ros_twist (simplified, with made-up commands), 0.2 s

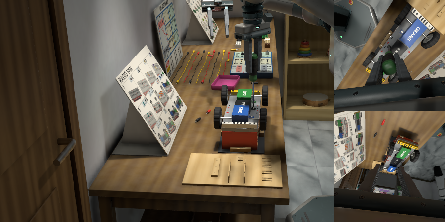R 544 -192 317, 0 66 -75, -100 0 0, 52. L 451 77 246, -1 0 -100, 82 58 -1, 29. Base. Camera 718 1789 760, 3 -93 -36, -100 -1 -6

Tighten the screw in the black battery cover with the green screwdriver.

right_twist: {linear: {x: 0.000, y: 0.000, z: 0.000}, angular: {x: 0.00, y: 0.00, z: 0.00}}
right_gripper: {position: 0.052}
left_twist: {linear: {x: -0.001, y: -0.003, z: 0.000}, angular: {x: -0.02, y: 0.00, z: -2.00}}
left_gripper: {position: 0.019}
cmd_vel: {linear: {x: 0.000, y: 0.000}, angular: {z: 0.00}}
